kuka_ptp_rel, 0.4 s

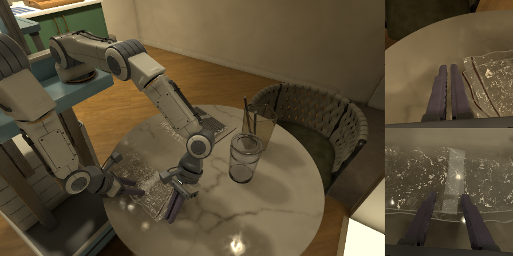R joints -14 60 116 112 37 5, 658 50 766, 13 60 -79, 98 -20 0, 42. L joints -5 75 54 35 60 63, 829 19 797, -10 -49 -87, -98 20 0, 6. Torso joints 713. Camera 1072 -223 1411, -43 63 -64, 83 56 0

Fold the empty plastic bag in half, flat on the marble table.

L: PTP_REL {A1 1.12, A2 -2.49, A3 3.10, A4 -1.27, A5 -0.37, A6 -0.57}
L: GRIP(7.7)
